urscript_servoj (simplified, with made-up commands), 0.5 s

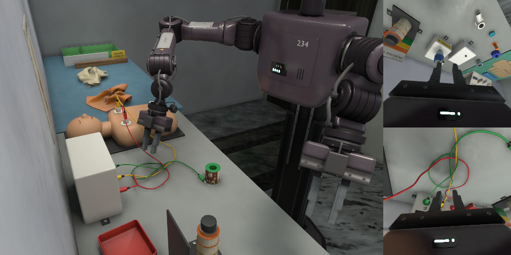R joints 91 61 -103 108 -58 -16 117, 535 -247 903, 39 9 -92, -27 96 -2, 27. L joints 104 64 -90 105 -84 -16 146, 563 338 1060, 48 14 -87, -29 96 0, 27. Torso joints 724. Base. Camera 994 456 1448, -60 -64 -49, -73 68 1
right: servoj([1.5952, 1.0712, -1.7985, 1.8929, -1.0159, -0.2760, 2.0458])
right: rq_move(193)
left: servoj([1.8102, 1.1178, -1.5706, 1.8390, -1.4664, -0.2844, 2.5485])
left: rq_move(193)
set_torso([0.724])
set_base([0.000, 0.000, 0.0000])

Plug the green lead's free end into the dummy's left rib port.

right: servoj([1.5901, 1.1784, -1.8401, 2.0361, -0.9272, -0.1078, 1.5803])
right: rq_move(209)
left: servoj([1.8082, 1.1182, -1.5717, 1.8396, -1.4641, -0.2860, 2.5485])
set_torso([0.725])
set_base([0.000, 0.000, 0.0002])
